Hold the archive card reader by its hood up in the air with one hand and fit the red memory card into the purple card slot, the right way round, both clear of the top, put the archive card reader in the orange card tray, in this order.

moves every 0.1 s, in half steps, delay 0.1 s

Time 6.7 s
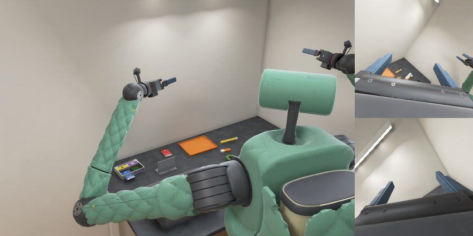C527 R657617637459507591583544534110e755703544 L484641617559507581577465447110e411726494

hold
R480514502498500498500 L494512501500502502500
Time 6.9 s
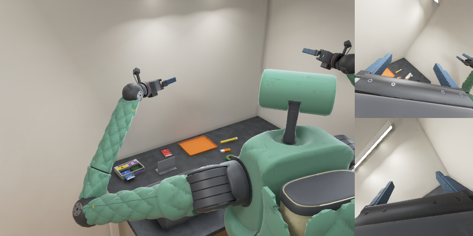C527 R657617637459507591583544534110e755703544 L484640617559507581577465447110e411726494

R459532509495498495497 L487528504497504506495
R434550514493496491500 L479544507497504510500
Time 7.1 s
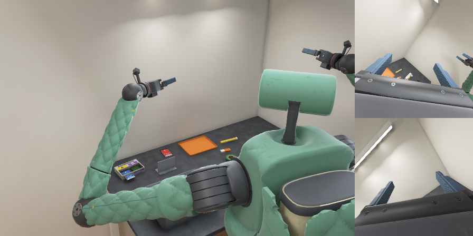C527 R655618637459508591583544534110e755703544 L484641617559508581577465447110e411726494

R421556516491496491495 L475550509497506510492
R432550512493498491500 L479544507497506508500
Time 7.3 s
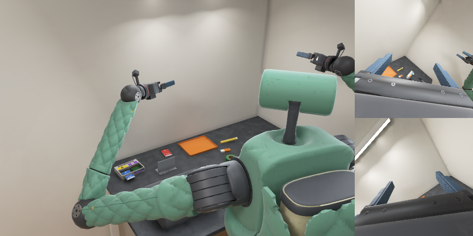C527 R649623639459511590584542533109e756698544 L482646618560511579578467446109e411727492

R455532506495498493500 L485528504497504506500
R469524502497498496500e510444501 L492520501497502506500
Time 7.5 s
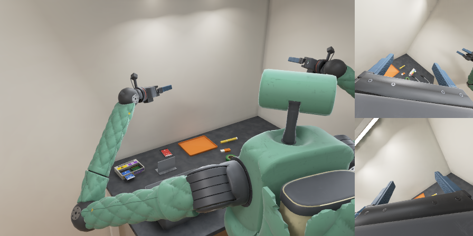C527 R641629641458515590585540533105e759689544 L479651620561513578577469445102e411728490

R471522503496498498500 L492518501498502504500
R471524503496498498500e505444505 L490520501500502504500
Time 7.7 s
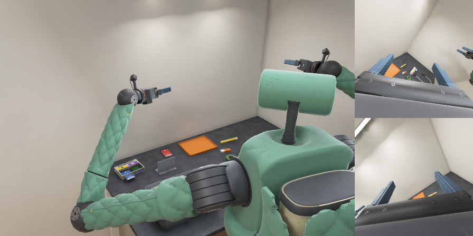C527 R638632642458517589586539533105e760684544 L479653620562515577577470444102e410728489

R469524504497498496497e496474520 L488520502500502504497
R465528506497498496500e474522545 L488522502497502506500
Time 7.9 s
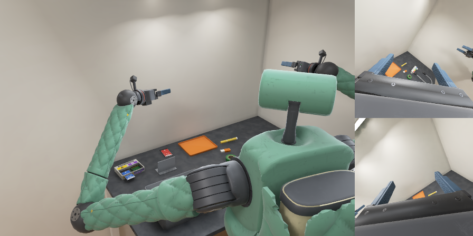C527 R634635643458519589586539533105e760678546 L478656621562517577577471444102e410728488

R461530505497498496500e460552560 L487526504497504506500
R457532507495498493500 L487528504497504506500
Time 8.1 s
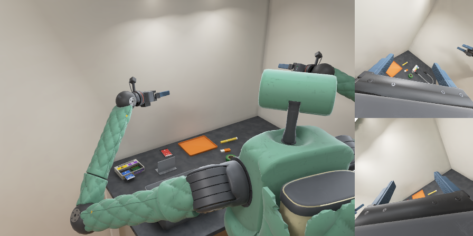C527 R632637643458520588587538533102e759679547 L477658621562518576577471443099e410728488

R455534508495498493500 L485530504497504506497
R438546510493496493500 L481540506497504508500
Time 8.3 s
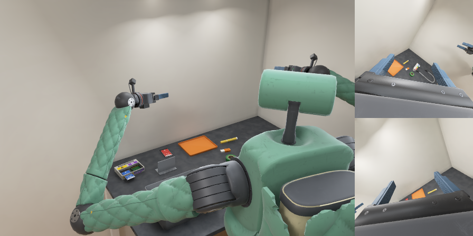C527 R627641645458523588587537532102e755684553 L476661622563520575577473442099e410729487

R420560514491496491497 L475552509497506510497
R409568519491496489500 L470560510497508512500
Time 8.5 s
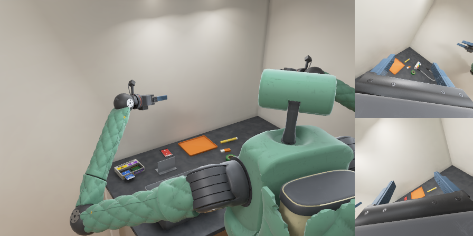C527 R622646646457526587588536533102e750690560 L474665623564522574577474442096e410729486

R409570521489496489500e405578585 L470562512495508511497
R411570519489496489500e404570575 L472560511495506511500
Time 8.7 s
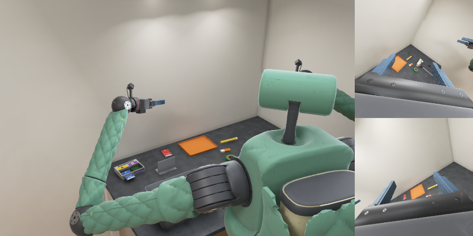C527 R613653648457531585588533533099e741698569 L471672624565526572576476440093e410730485

R413568517491496489496 L475558509495506511497
R413568517491496489500 L474558511496506514500
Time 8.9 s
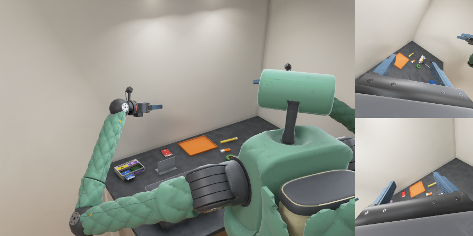C527 R604661651457536583589531533099e732705577 L468678626565530569576478438090e410730484

R413570517489496491500 L476560511496508514497
R413570519489496491500 L474560511495508511500
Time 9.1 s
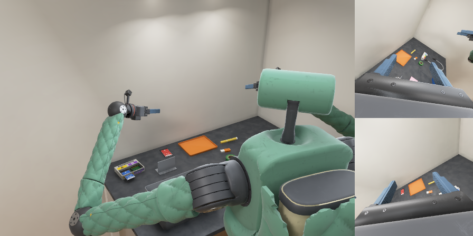C527 R594668653458540581590528533095e723710583 L466685627566534567575480437087e410730484

R415570520489498489496 L474560511495506511497
R413568519489496489500 L474558513495506511500e510510515
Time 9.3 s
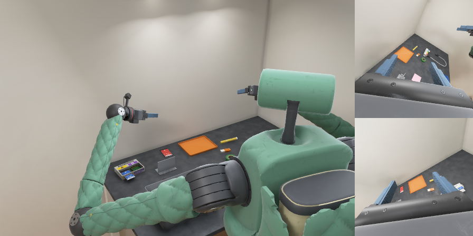C527 R585676655458545579590527533095e715714588 L463691629566538565574482435084e411731484

R413568519491496489500 L474560513494506513497
R413570519491496489500e409540533 L474560513494508513500
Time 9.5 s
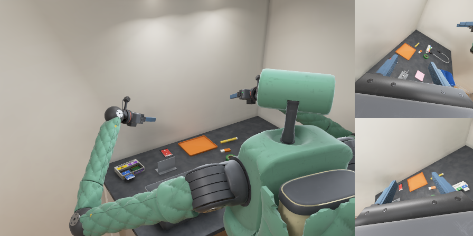C527 R576683658459549577591524533091e706717592 L460697630566542563573484434081e411731484

R417568520491496489496 L474558511496508514497
R417568520489496491500 L474558511497506512500
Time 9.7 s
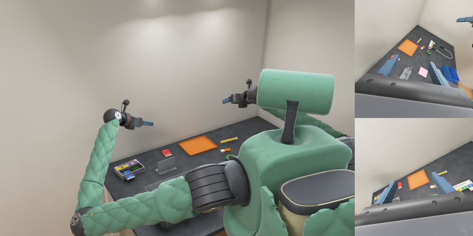C527 R567691660460553575592521534091e697721595 L457704632566546560572486432078e411732484

R417568520489496491500 L476558511495506511497
R415570518489496489500 L476558513495506511500
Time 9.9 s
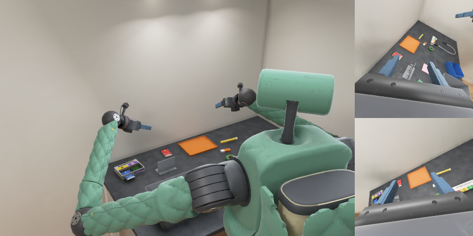C527 R556700663461559571592519535087e685724600 L454712634565550557570489430072e412732485

R415568520491496489496 L476558513494506513497
R415568520491496489500e407524517 L474560513494506513500
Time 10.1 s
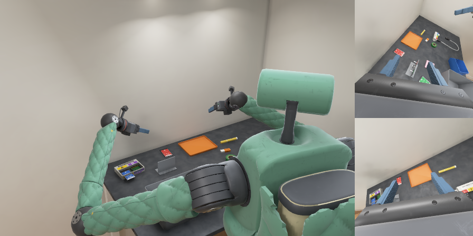C527 R549706665463562569592517535087e681725601 L452717635565553555569490429072e412732486

R417570520489496491500 L474558513496508514497
R419568518489498491500 L476558511497508512500
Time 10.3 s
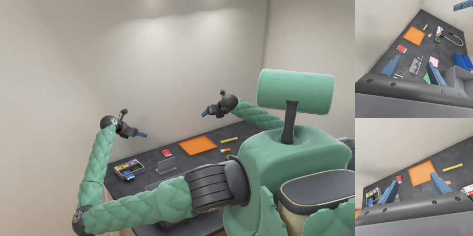C527 R540713667464566566592514536083e672727603 L449724636563557553568491427069e412732487

R417566520491496491496 L476556511497506512500
R415568520491496489500 L476558513494506513500
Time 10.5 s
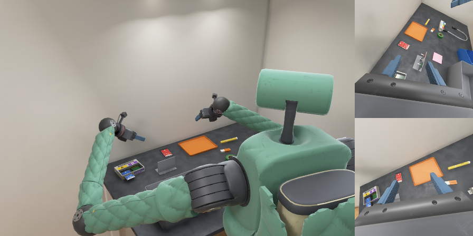C527 R531721669466570563592512536083e663729604 L446730638563560550566493425066e413732488

R417568520491496489500 L476558513494506513496
R417568520489496489500 L474556513495506511500
